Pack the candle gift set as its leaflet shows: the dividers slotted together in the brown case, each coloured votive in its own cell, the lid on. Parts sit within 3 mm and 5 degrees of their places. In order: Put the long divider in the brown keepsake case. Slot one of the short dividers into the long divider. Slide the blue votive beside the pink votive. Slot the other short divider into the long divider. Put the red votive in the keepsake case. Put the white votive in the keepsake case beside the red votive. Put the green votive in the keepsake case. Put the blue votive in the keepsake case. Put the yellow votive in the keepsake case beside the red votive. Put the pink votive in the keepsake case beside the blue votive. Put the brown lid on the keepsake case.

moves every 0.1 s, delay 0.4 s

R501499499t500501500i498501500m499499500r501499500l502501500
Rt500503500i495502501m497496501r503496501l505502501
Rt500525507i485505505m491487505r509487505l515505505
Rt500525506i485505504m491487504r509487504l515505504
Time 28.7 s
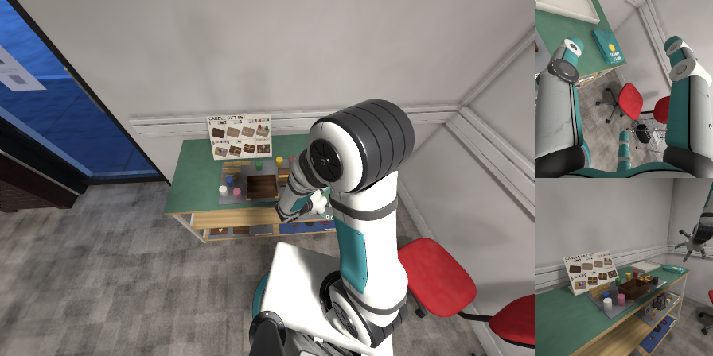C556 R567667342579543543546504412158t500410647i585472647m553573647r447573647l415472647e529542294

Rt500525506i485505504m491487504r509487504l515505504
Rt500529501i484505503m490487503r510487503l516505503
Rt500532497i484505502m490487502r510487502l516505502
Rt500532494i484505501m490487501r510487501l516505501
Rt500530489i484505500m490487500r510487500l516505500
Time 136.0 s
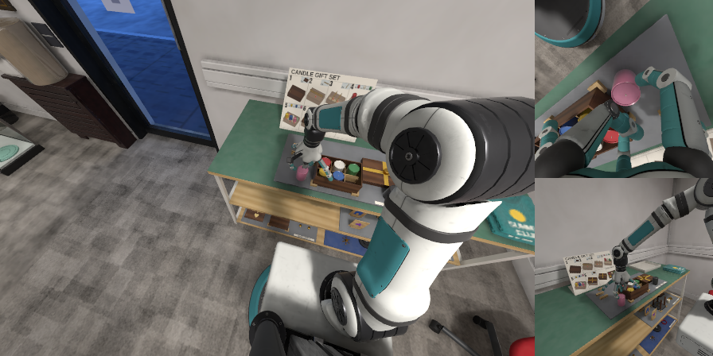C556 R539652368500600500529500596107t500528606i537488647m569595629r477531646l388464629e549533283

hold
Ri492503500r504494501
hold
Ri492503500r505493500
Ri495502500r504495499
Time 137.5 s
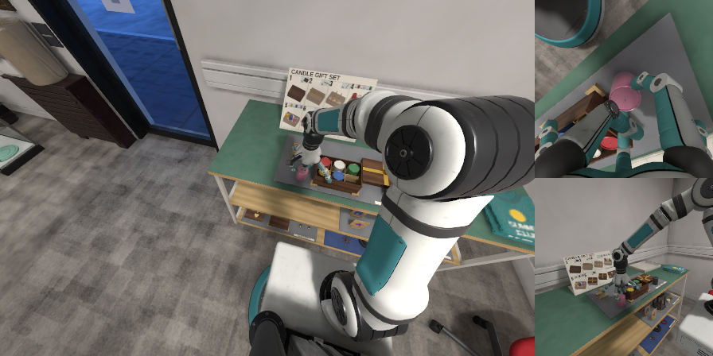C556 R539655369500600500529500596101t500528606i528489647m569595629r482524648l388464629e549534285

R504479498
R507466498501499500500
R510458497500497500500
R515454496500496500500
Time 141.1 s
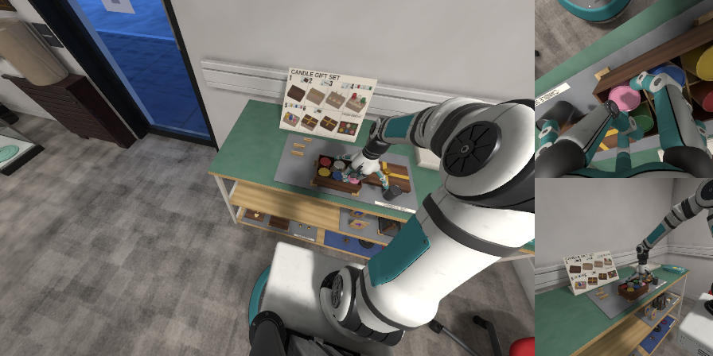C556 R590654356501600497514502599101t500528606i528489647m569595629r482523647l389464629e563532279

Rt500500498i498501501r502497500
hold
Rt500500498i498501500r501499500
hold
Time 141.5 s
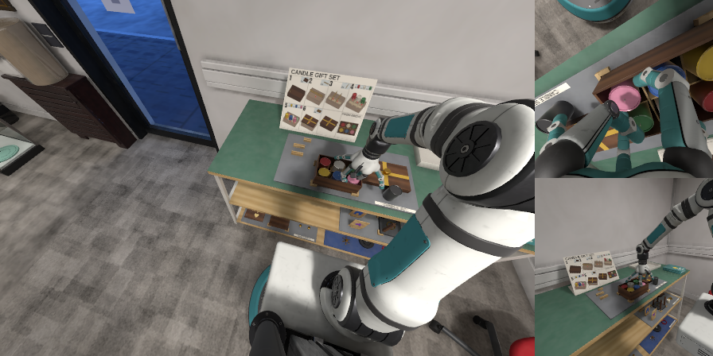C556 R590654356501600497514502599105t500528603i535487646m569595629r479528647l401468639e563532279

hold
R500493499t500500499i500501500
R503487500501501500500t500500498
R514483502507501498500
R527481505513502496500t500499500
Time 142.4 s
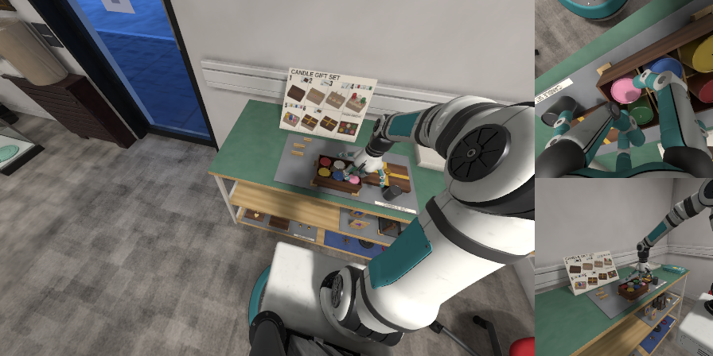C556 R593649357503600502515498599103t500528599i533489647m569595629r481526647l407470643e562531276

R550513512511504499500
R545521511508504501500
R535521509505503501500t500500501
R523516505504502501500
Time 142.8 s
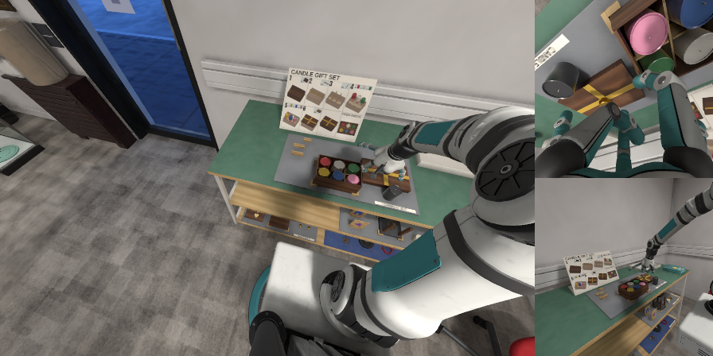C556 R613644363511594531519467593103t500528601i533489647m569595629r481526647l407470643e563529269

R511508502
hold
Rt500500499
Rt500500498
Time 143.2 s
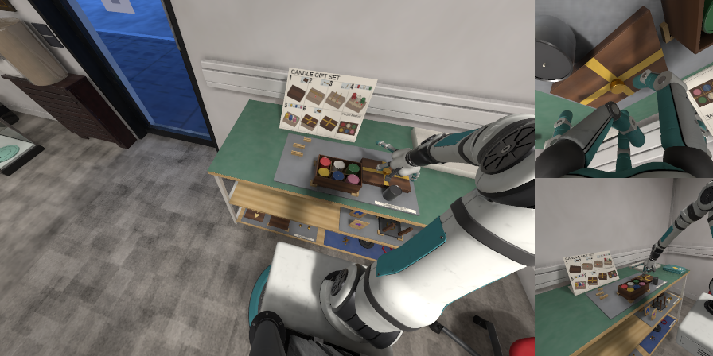C556 R632651368512590542524456587103t500528599i533489647m569595629r481526647l407470643e573534277

Rt500500499
hold
Rt500500502
R499499500
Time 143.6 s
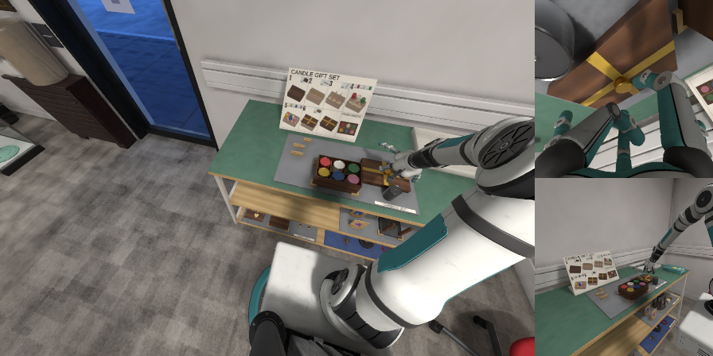C556 R635653369512589544525455586103t500528600i533489647m569595629r481526647l407470643e576535279

hold
R499499499t500500499
Rt500500498
hold
Rt500499500i495502500r495508500l505502502
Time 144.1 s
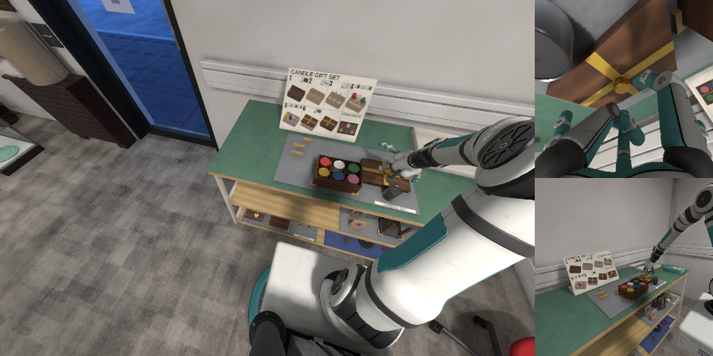C556 R634653369512589544525455586103t500528600i533489647m569595629r481526647l407470643e576535279

Rt500500501r491513503l515505506
Rt500500502r491513503l515505506
Rr491513502l515505505
Rt500500499r491513501l515505504
Rr491513500l515505503
Rr490513500l516505503
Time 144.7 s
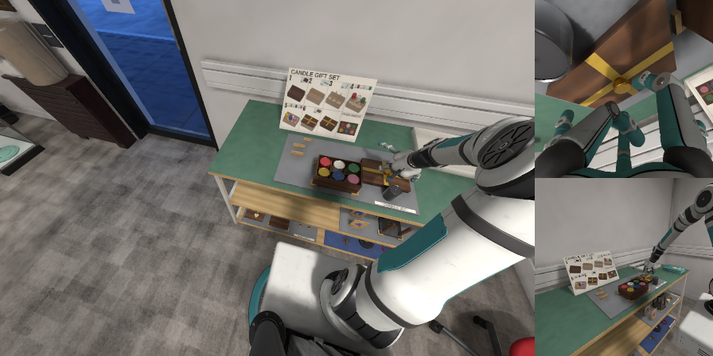C556 R634653369512589544525455586107t500528599i530490647m569595629r477531648l412472645e576535279

Rr490513499l516505502
Rt500500501r490513498l516505501
Rr491513497l516505500
Rt500500501r491513496l515505499
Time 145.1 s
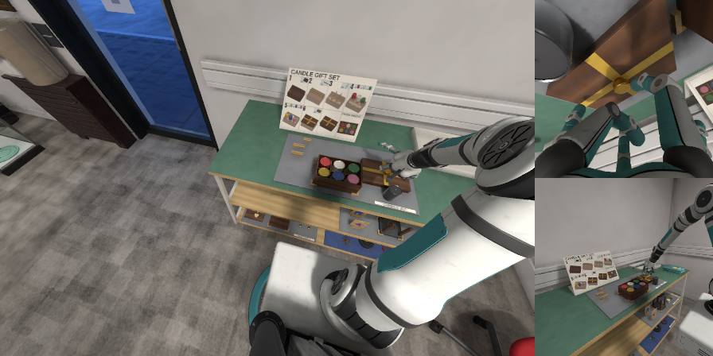C556 R634653369512589544525455586120t500528599i528491647m569595629r466547650l431478651e576535279

Rt500500499r491513495l515505498
Rr491512494l514504497
R501504501r491512493l511504497
R502511505r491512493l508503497
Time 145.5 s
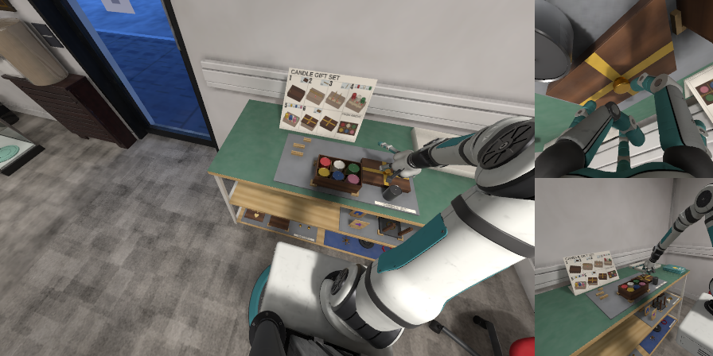C556 R634653369512589544525455586132t500528599i528491647m569595629r455562649l449483653e576535279

R502514507t500500502r491512492l507502497
R502512506r492511491
R501508503r493510492
Rt500500499r495507494l502501499
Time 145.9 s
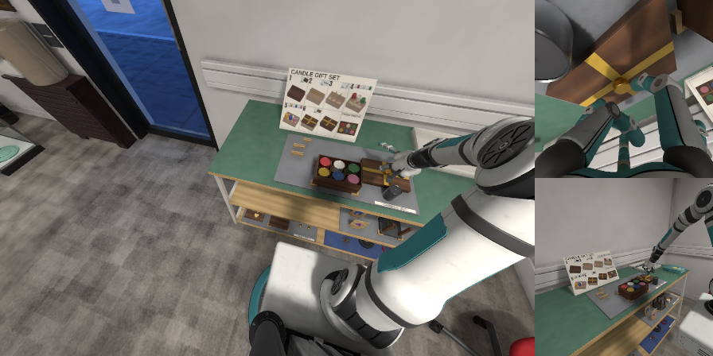C556 R634654369512589544525454585144t500528598i528491647m569595629r445576643l465489650e576535280

Rt500500498
R500499499r498503498
Rt500499500
Rt500500501i494502501r499501499l506502501
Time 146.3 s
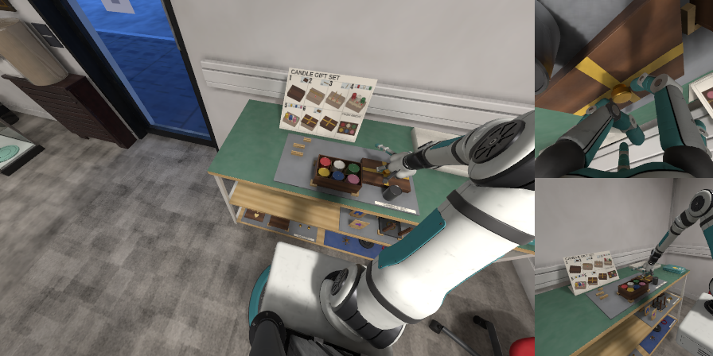C556 R635660372512589544525455586155t500528600i528491647m569595629r435590634l472491647e579538284

hold
Ri493502500l507502500
Rt500500501i493502499l507502499
hold
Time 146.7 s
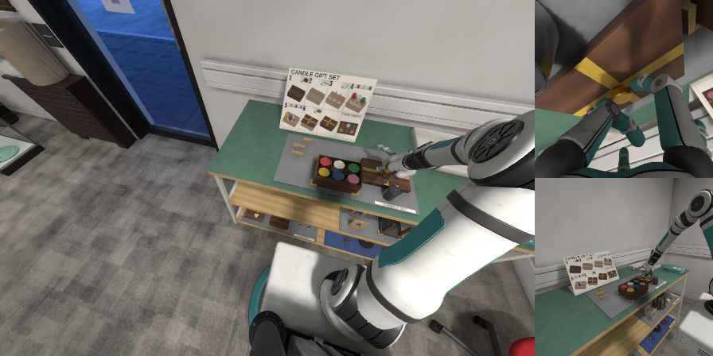C556 R635660372512589544525455586158t500528599i528491647m569595629r431595629l473491647e579538284

Ri491503497l506502498
Rt500500499i488503496l509502497
Rt500500498i487503494l511503495
Ri486503493l514502493
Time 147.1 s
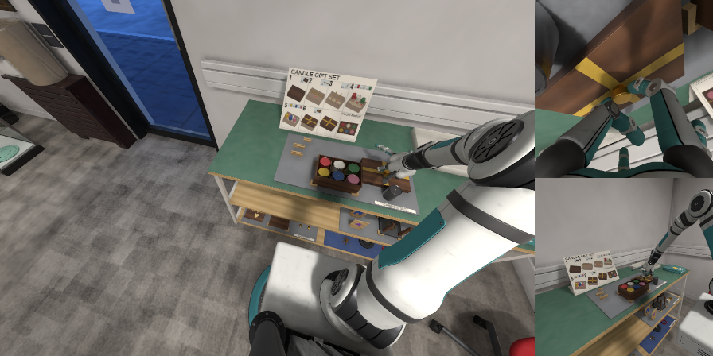C556 R635660372512589544525455586158t500528600i522493648m569595629r431595629l479493648e579538284

Ri486502493l515501493
Rt500500501i486501493l515500493
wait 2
R500488499
R500475499
R500461499
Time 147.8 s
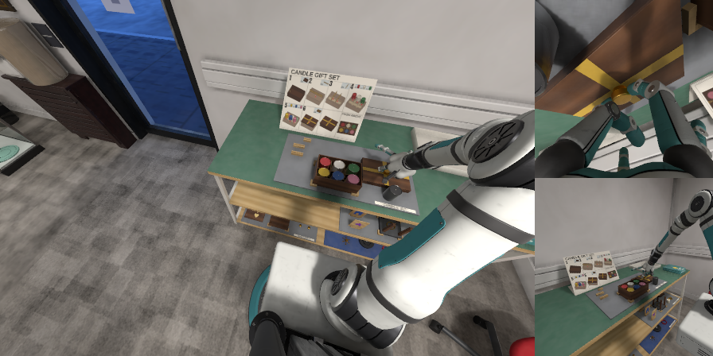C556 R635660372512589544525455586158t500528599i520495648m569595629r431595629l480495648e579538284

R498452499
R489449499
R477455498
R462471497
